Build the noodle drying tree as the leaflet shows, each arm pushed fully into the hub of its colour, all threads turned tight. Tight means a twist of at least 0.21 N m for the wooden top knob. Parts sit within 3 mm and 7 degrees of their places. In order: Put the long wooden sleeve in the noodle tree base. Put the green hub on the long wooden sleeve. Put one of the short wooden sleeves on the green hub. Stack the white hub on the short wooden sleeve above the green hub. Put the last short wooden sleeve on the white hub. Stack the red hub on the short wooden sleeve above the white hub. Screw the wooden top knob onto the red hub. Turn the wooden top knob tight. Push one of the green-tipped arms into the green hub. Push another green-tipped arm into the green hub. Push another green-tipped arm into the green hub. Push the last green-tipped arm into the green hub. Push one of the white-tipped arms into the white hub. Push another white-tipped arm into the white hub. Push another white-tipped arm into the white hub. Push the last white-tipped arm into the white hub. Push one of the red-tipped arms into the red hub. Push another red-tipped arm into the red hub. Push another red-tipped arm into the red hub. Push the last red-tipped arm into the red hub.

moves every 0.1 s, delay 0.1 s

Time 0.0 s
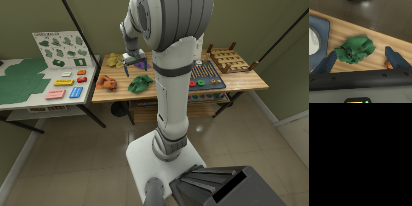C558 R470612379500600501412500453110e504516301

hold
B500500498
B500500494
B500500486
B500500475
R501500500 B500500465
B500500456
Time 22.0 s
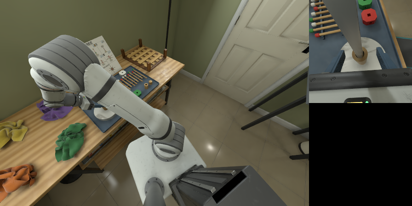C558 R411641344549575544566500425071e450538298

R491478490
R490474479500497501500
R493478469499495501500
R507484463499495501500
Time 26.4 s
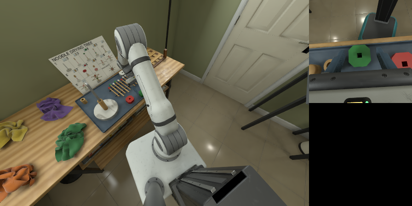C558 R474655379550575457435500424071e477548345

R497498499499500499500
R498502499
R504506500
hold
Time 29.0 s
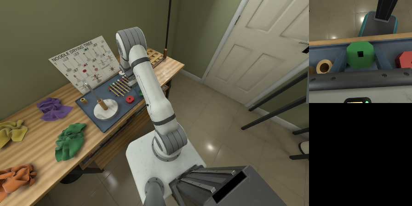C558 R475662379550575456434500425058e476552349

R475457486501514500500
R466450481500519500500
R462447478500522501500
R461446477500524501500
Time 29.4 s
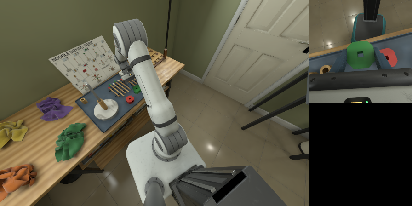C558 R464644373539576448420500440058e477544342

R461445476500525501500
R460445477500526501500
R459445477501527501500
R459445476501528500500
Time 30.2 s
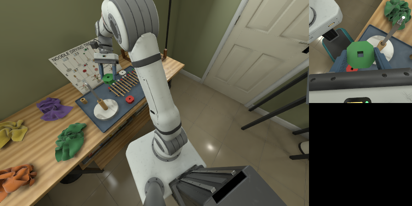C558 R432600354492578438401500513058e485526320

R455458472499535501500
R457475475497530501500
R462491479496524502500
R475506488497517502500
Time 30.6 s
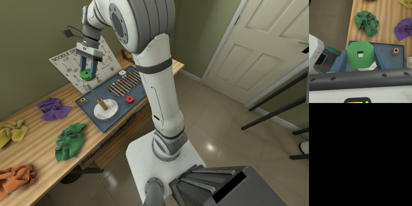C557 R414586344465576446416499554058e491519307

R487512495499511502500
R496510499500506501500
hold
hold
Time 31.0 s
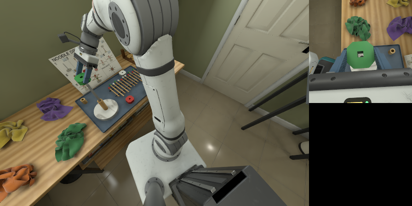C558 R409590341456575450424499565058e492518304

hold
hold
R499502500
R499504500
R499506500
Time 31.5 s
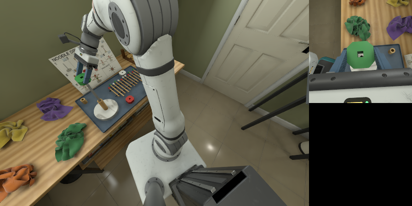C558 R409590341456575450424499565058e492518304

R500506500
R500506500
R500505500
R500505500
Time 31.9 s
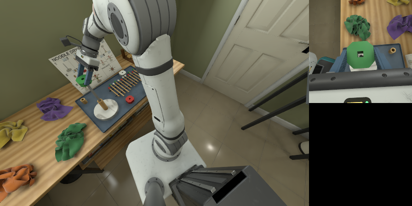C558 R409593342456575450424499565058e492518304

R501506500
R501506500
R500506500
R500505500
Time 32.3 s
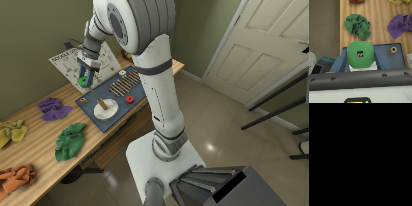C558 R409595342456575450424499565058e491519305

R500506500
R500506500
R500505500
R500503500
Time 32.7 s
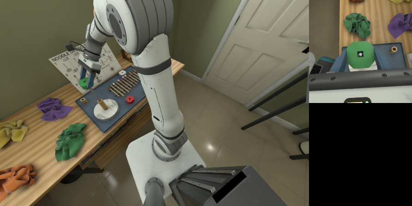C558 R409598342456575450424499565058e491519306

hold
hold
hold
R500513500
R500526500
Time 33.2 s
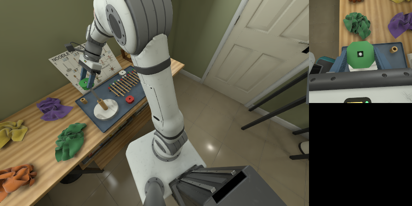C558 R409598342456575450424499565058e490519306

R500536500499500500500
R500537500
R500538500
R500538500
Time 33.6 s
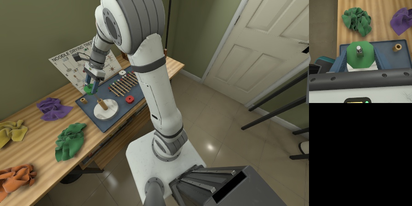C558 R409611342456574450424499565058e487521310

R500538500
R500537500
R500532500
R500525500
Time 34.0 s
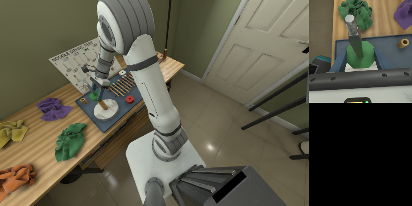C558 R409627342456574449424499565058e482526316

R500514500
hold
hold
R500500500500500500511
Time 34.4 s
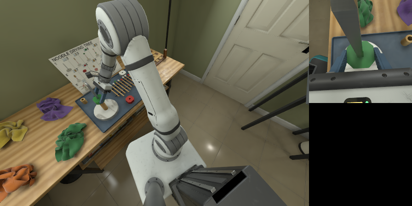C558 R409633342456574450424499565058e479528319

hold
hold
hold
hold
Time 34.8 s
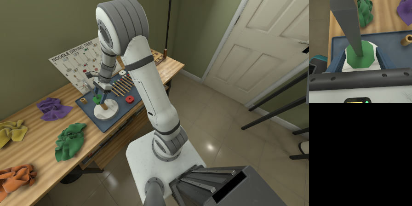C558 R409633342456574450424499565069e479528319

hold
R501498500
R505489504
R509481509
R515482514
R521490518
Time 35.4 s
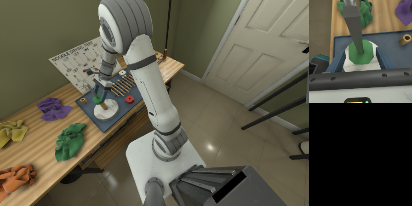C558 R411628344456574450424499565069e481527318

R534500526500499500500
R546506534
R555511539499499501500
R557513541
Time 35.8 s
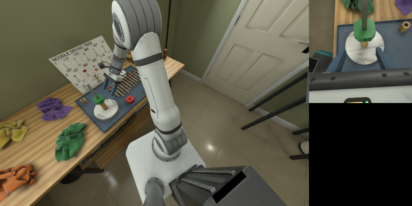C558 R426629356456574449424499565069e487526322

R557514542499498500500
R556514544500497500500
R556518544500495500500
R555522544501494499500
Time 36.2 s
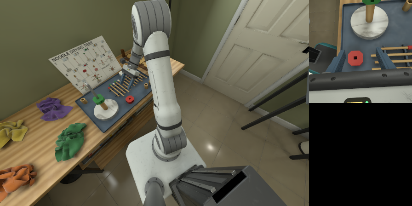C558 R450634373457573447422499563069e495531334

R553524543501495499500
R551525540501496499500
R546524534501497499500
R537522527501497499500
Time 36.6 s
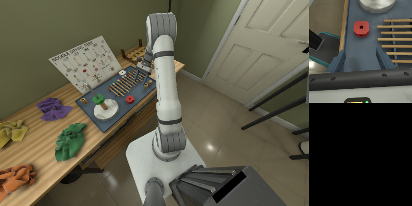C558 R471644389461574445418499557069e503541348

R523519517
R511517509
R504511504
hold
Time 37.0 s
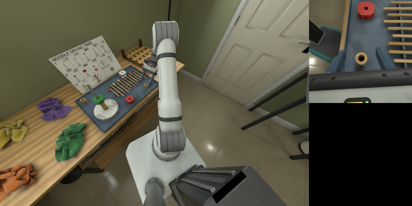C558 R480651396462574445417499556069e508549356

hold
hold
hold
R500507499500500500476
R500514499
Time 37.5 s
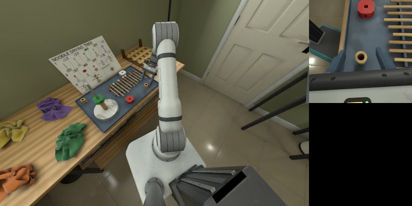C558 R480652396462574445417499556069e508550357

R500519500
R500518500
R500517500
R500515499
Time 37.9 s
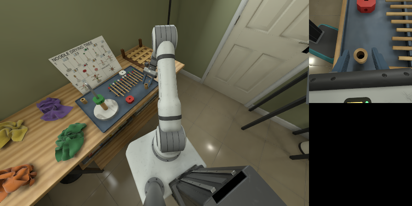C558 R480659396462574445417499556046e508553359

R500509500
hold
R500500500
hold
R500500500500500499460
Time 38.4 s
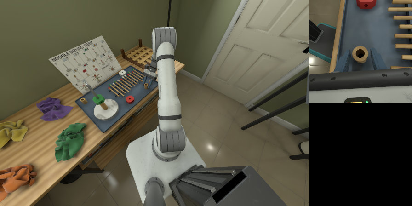C558 R480662396462574445417499556045e507556361

R500500500500500499460
R500499500501500500460
R500499500501500500464
R500499500500500500500
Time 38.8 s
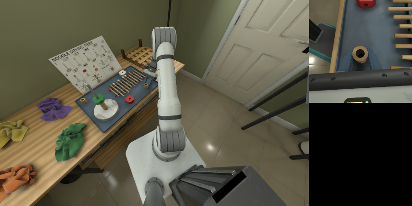C558 R480662396463575445417499556031e507555361

hold
R500499500
R499490498
R496478496
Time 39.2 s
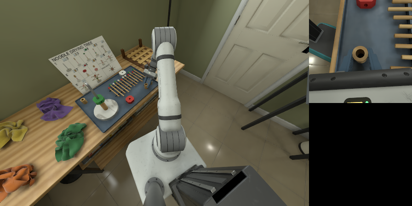C558 R480662396463575445417500556031e507555360

R487466489
R478457481
R471451474500499500500
R468447471
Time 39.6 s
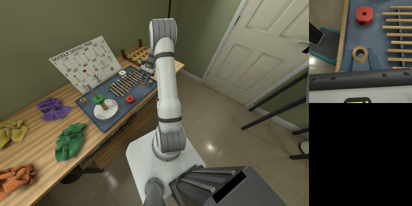C558 R473648390463575445417500556031e505547353

R466446471
R466445471
R467445472
R468444472
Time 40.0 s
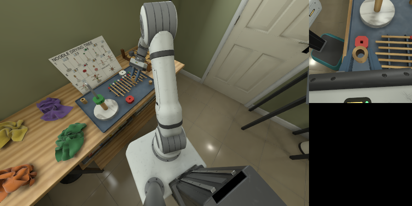C558 R460626379464575445416500555031e500533337

R468444473
R467444472
R463449470499501501500
R458456468
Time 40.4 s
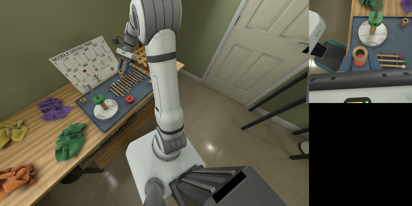C558 R446603367464575445417500555031e498524322

R452466466
R448473464
R448480463
R450484465
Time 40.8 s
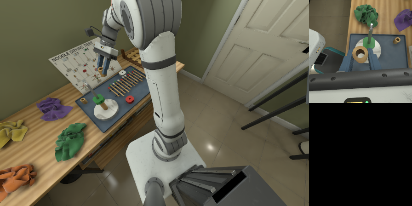C558 R426589353463575445417499556031e495520311

R458489471
R467494478
R480502487
R490508494
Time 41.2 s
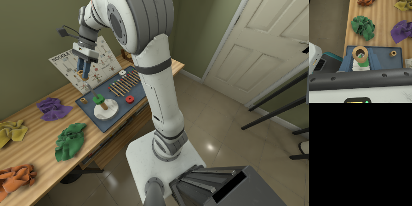C558 R410585342463575445417499556031e491519306

hold
R500503500
hold
hold
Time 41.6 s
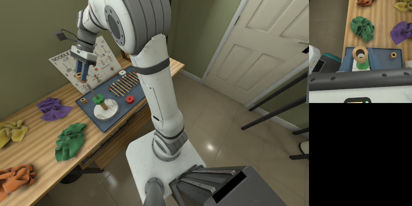C558 R409588341462574445417499556031e490519306

hold
R501502501
R501504501
R500506501
R500506500
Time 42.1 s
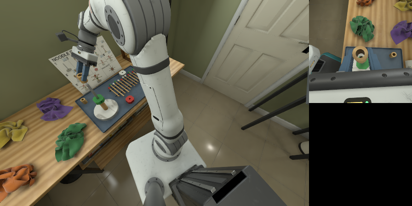C558 R409589341462574445417499556031e490520307

R500506500
R500505500
R500505500
R500506500
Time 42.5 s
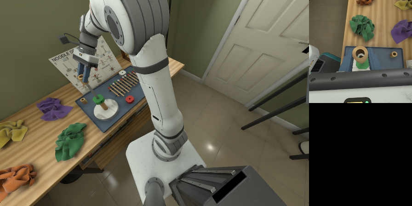C558 R409591342462574445417499556031e489520307

R500506500
R500506500
R500506500
R500505499
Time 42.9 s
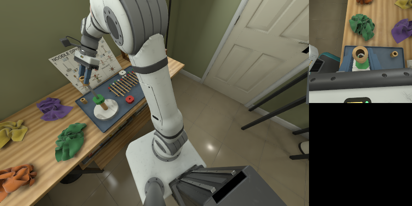C558 R409594342462574445417499556031e489520308

R500505500
R500505500
hold
R500501500
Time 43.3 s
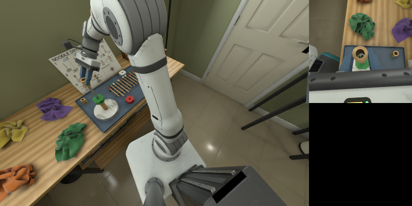C558 R409596341462574445417499556031e488520308

hold
hold
R501510500
R501521500
R500530500
